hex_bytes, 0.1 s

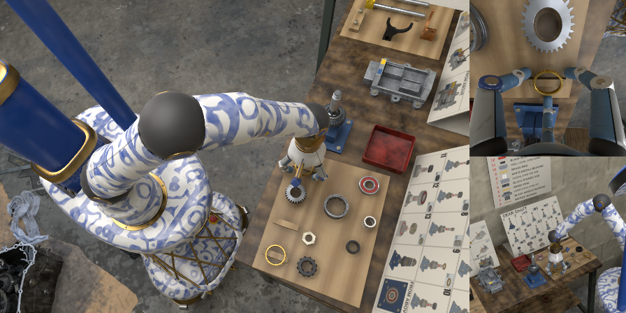R 71 889 351, 0 100 0, -63 0 78, 61, tips 0 -39 146, 33 19 147, -33 19 147. Base. Camera 919, -12 91 40, 99 13 0

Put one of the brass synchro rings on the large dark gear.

80080080080080080097C8008237F87D67E47FF8187E9802800800800
